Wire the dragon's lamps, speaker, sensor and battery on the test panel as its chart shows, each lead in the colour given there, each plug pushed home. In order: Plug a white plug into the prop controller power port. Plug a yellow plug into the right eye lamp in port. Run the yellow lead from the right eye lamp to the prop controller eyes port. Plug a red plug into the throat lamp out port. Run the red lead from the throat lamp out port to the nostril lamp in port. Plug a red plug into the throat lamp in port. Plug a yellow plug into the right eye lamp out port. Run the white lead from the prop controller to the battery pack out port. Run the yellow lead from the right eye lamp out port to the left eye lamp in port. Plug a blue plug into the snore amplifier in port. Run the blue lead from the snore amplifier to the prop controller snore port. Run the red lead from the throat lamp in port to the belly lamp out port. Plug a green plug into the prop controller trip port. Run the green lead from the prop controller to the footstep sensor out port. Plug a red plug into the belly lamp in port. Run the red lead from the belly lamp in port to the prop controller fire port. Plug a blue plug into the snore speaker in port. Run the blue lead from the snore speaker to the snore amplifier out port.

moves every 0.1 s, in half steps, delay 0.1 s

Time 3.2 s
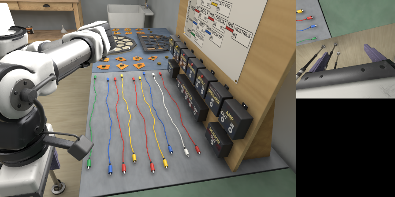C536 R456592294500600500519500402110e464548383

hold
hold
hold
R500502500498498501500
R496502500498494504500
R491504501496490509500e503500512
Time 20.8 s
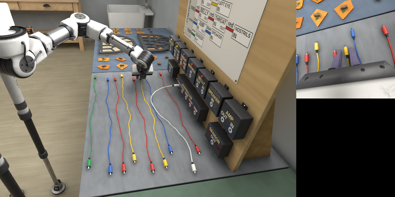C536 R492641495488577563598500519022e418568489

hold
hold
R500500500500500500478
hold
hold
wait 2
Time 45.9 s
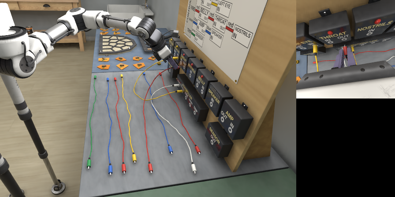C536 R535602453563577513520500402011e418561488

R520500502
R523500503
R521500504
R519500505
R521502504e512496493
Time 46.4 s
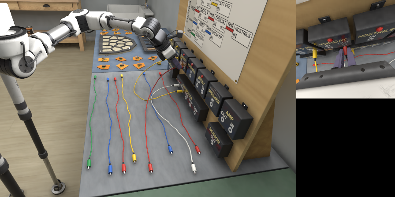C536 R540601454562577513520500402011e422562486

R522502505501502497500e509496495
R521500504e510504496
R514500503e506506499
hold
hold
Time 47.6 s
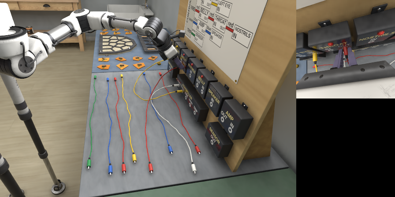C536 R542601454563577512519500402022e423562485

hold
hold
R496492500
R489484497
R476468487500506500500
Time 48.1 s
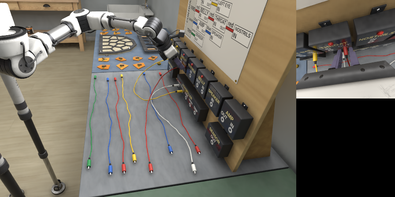C536 R541601454563577512519500402022e423562486

R465460474500514500500
R457462453502524499500e469482510
R455474431500532500500e475490508
R458490413500536500500e485502507
R463504405500538500500e496514505
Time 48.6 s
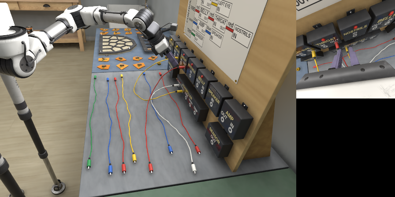C536 R531593443564576501501500400022e416559488

R467514400500540500500e504516502
R470518401498540501500e512520500
R472522400498540501500e518520496
R474526401500540500500
R474528401500540500500
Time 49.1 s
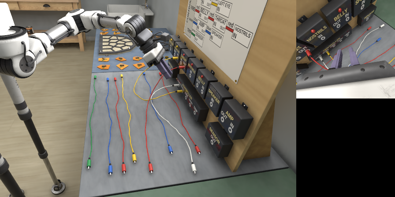C536 R524596420562576481470500405022e418563488

R475528402500540500500
R476532404500540500500e539524483
R478534403500540500500e541524482
R478534403500538500500e546524476
R478536403498538501500e551530471
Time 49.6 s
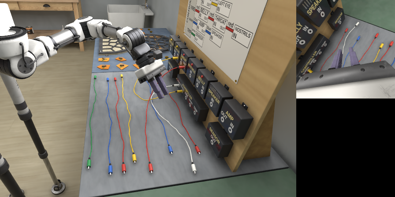C536 R518604396551576461439501421022e426569485

R479538405498540501500e551530469
R480538407500540500500
R480540407500538500500
R479542405500538500500
R483544407500540500500e553534453
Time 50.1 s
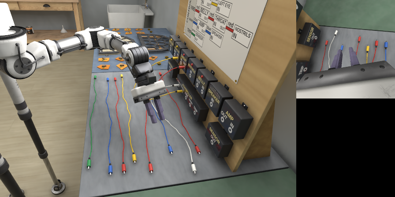C536 R511614369533577444414500449022e440577477

R482546410500540500500
R485548418500536500500
R486550431500532500500
R491540451500524500500
R495528473500514500500
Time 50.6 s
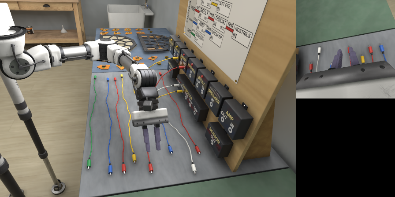C536 R507626348513577437402500479022e452587464

R497514488500506500500
hold
hold
hold
R500516500e500500500
R498534501
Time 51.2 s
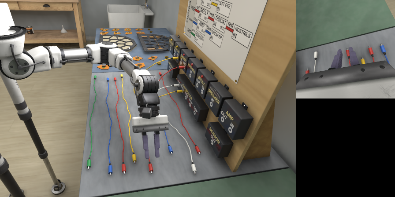C536 R507629346511577437401500484022e454590460

R498552501
R498558501
R498548501
R498530501
R500512500e500500500
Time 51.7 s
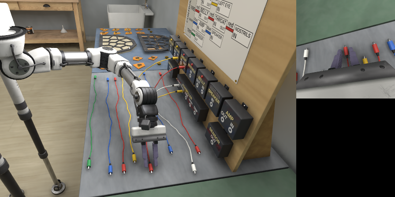C536 R506641346510577436401500484022e453596460

hold
hold
R500500500500500500478
hold
hold
hold
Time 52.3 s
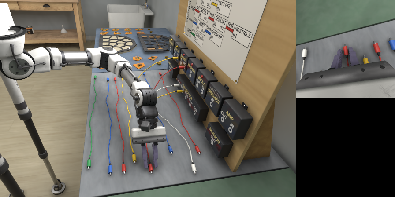C536 R506642346511577437401500483019e453596460

hold
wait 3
R500490500
R500478504500498500500
R504464518500488500500
R509456537500478500500
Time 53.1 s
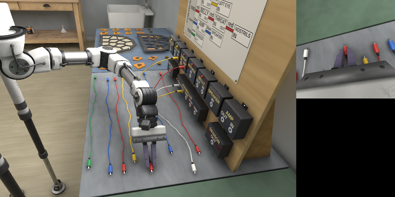C536 R506640346511577437401500483012e453595461

R515452554500470500500e473460540
R517456567500466500500e466458544
R519462573500462500500
R518464576500460500500
R521466576500460500500
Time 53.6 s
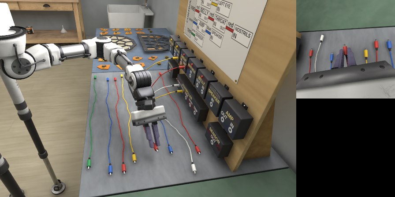C536 R510629360527577442409500458012e446586471

R521466576500460500500e459472537
R521468576500460500500e463466532
R521468576500462500500e462468530
R522470578500462500500e467472523
R522470578500460500500
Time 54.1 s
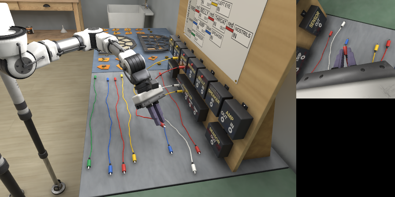C536 R515621379546577455430500429012e436579479

R522472578500460500500
R524470577500460500500
R524470577500460500500e478474511
R524470577500460500500e480472510
R525470579500462500500e484472505
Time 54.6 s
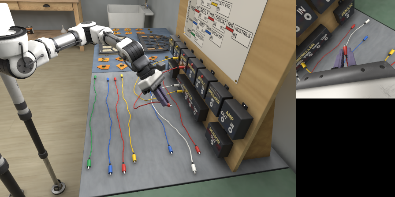C536 R521613399558576473458500409012e429574484

R524472577500462500500
R525474576500460500500
R528472577500460500500
R530474576503460501500e502474496
R530476573503462501500e508470490
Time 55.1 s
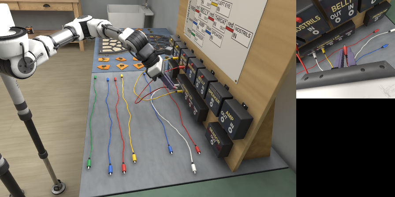C536 R528606419564577494492499400012e426568485

R536482562500466500500e513480490
R539486549500474500500e519486486
R533492531500484500500
R523498514502492499500
R512500504
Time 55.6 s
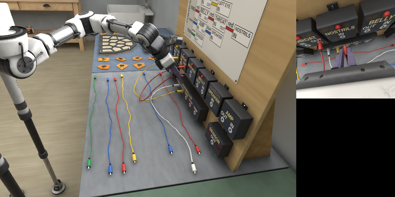C536 R537602433563577511518500402012e429563482

hold
hold
hold
R504500500
R510500501
R517500501
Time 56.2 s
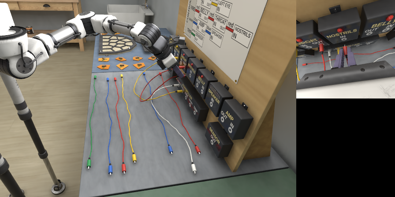C536 R539602434563577513519500402012e430563481

R521500504
R521500504
R521500504
R521500504
R522500505
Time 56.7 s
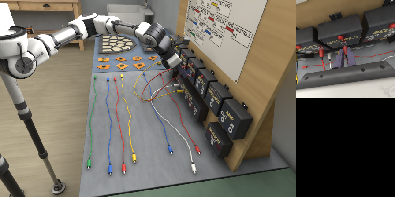C536 R543602434563577513519500402012e433564480

R522500505
R521500504
hold
hold
hold
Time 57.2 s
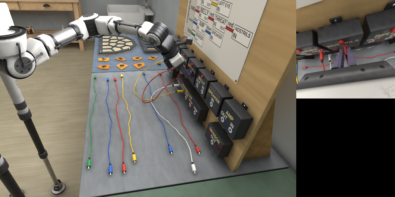C536 R545602434561578512519501402012e435564478

R508500502
R504500502500500496510e493496504
R503500501
hold
hold
hold
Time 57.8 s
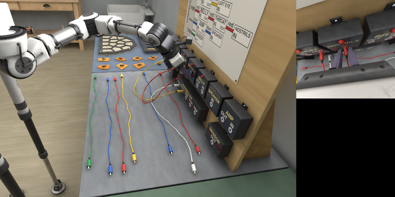C536 R546602435562577512519500402022e435564479

hold
R497498499
R494492499
R487482498
R473466502500496500500
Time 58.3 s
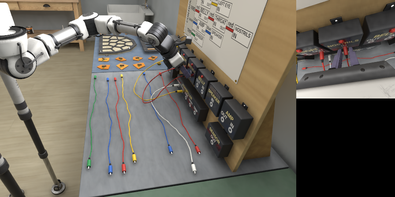C536 R545601434563577512519500402022e434564479

R458454512500490500504
R443454533500480500500e457462517
R435462554500474500509
R434476576500470500500
R437492588500470500505e436492530
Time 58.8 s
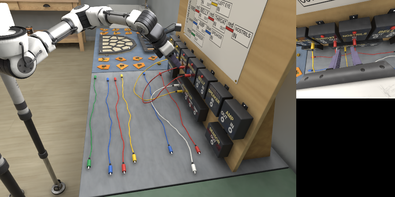C536 R532590442561576521533500406031e426557483

R442506597500470500500e437496527
R446514599500470500500e439498523
R451522600500468500500e447508521
R457528602500468500500e452510518
R464534602501468502500e460514515
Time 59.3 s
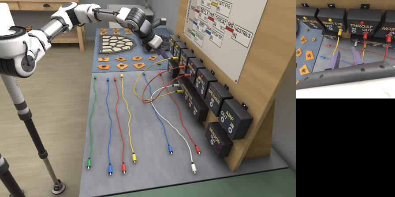C536 R519592464554576535555500417036e410557489

R467540603501470502500e468518513
R474546600500470500500e476518510
R480552597500470500500
R489560593500468500500
R499566590500468500500
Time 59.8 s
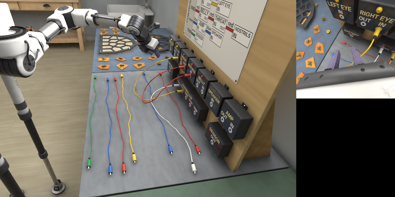C536 R511605493541577550577500437036e402561493

R513574579500470500500e529532498
R525576567500472500500
R536572551500474500500
R538566535500476500500
R531550521502482499500
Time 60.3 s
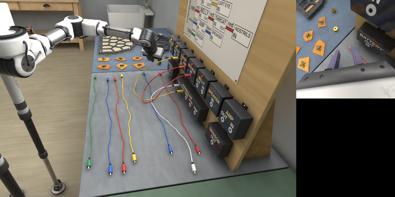C536 R517623510527577558591500458036e410571492

R521532508502490499500
R513512502
hold
R502500499500500500500
hold
R502502499
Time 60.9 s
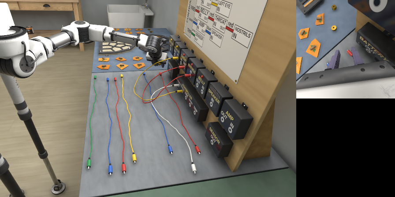C536 R521629512523577560594500465036e418576490

R506516499e503502498
R509534499e511508495
R511554498
R511560498500502500500
R508548498
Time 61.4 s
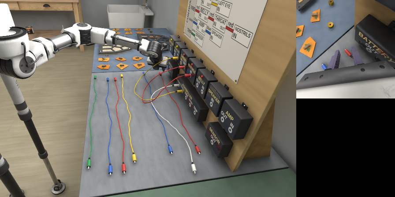C536 R522637512523577560594500465036e420578489

R504530500
R502514499
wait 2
R498498501500500500464
hold
R500500500
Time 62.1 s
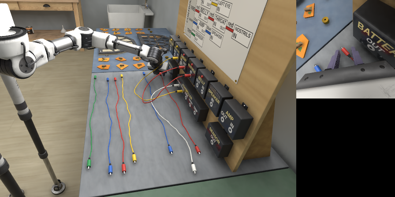C536 R523642512523577560593500464036e421583488

hold
hold
hold
hold
hold
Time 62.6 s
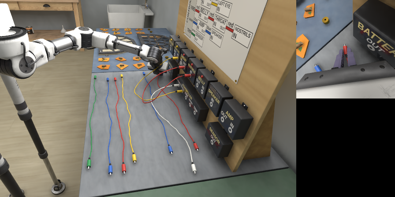C536 R523642512523577560593500464012e421583488

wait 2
R494492499
R486480497500502500500
R464464491500508500500e456474520
R441452487500516500500
R420446481500522500500e399456531
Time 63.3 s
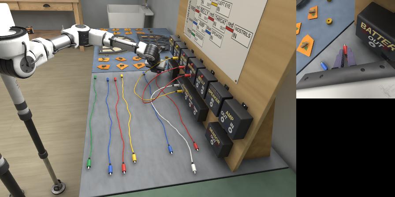C536 R518637510526576559592500460011e417580490

R412444474500528500500
R409442467499530503500
R412438460499532503500e384460510
R421434452500532500500e391458501
R431432441500532500500e407458494
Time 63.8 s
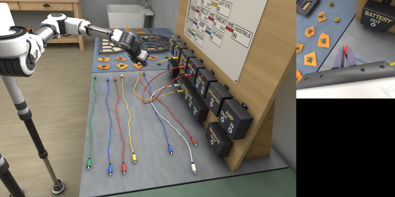C536 R496622503540576551579500439011e389570496

R454430429498532501500e431462491
R479432419498532501500e461464491
R511440414500532500500e500468493
R541448414500532500500
R568460419500532500500
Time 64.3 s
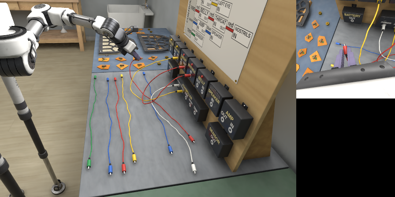C536 R490606483552576538559500419011e374561494

R584472427500532500500e579490499
R596484439500532500500e587496496
R601490450500532500500e587504493
R602498463500530500500e586516492
R599504474500528500500e578516490
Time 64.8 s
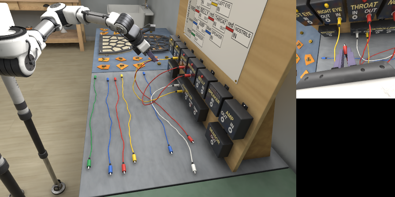C536 R513600467560577522535500406011e394559494

R589506488499522498500e566520490
R573506497499518498500e555520490
R551506504e535514492
R532504506502504499500
R514500503
